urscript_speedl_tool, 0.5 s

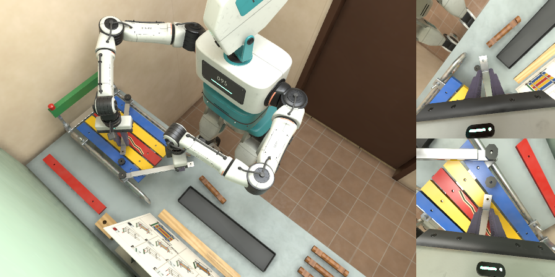R -335 1115 577, 0 100 -3, -100 0 -5, 22. L -91 1118 478, 1 100 1, 19 1 -98, 22. Base. Camera 1255, 1 88 47, 100 -2 0

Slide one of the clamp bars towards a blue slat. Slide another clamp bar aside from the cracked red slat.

speedl(in_tool([-0.027, -0.158, 0.001, 0.01, -0.01, -0.70]), a=5) # right
rq_move(232) # right
speedl(in_tool([-0.001, 0.040, 0.003, -0.02, -0.02, 0.18]), a=5) # left
rq_move(231) # left
set_base([0.000, 0.000, 0.000])
